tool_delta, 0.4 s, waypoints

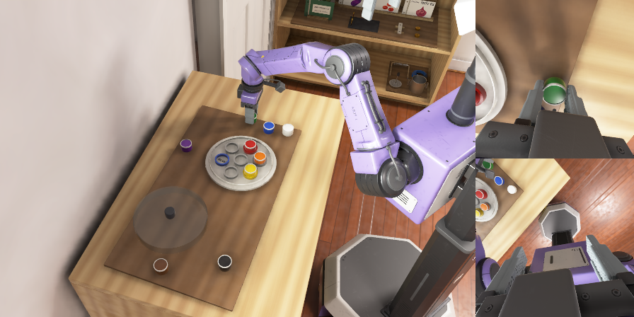R 378 646 1096, 0 100 0, 80 0 60, 94. L 49 1057 1118, 0 100 0, 29 0 96, 35. Base. Camera 1096, 0 75 66, 100 0 0

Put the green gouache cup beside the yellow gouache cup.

R500500500 L499437454500500500495 B500500500
